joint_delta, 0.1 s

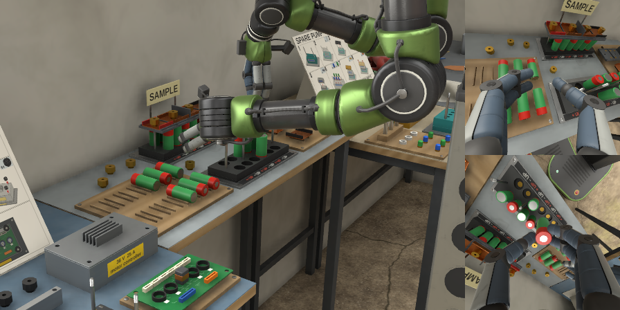R joints -33 -10 118 -40 -96 -109, 393 -104 1030, 2 1 -100, -70 72 -1, 17, tips 0 -18 144, 12 16 146, -12 17 147. L joints 0 -18 96 73 -71 24, 457 57 970, 70 -44 -56, -44 -89 14, 30, tips 0 25 145, 12 -23 146, -12 -23 146. Torso joints 816. Base. Camera -150 1258 1463, 37 -85 -37, -91 -41 2

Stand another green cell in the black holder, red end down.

R511483468502546521485t500510496i500493497m500490496 L501597482370429748501t500500500i500499500m500500500 B500500500
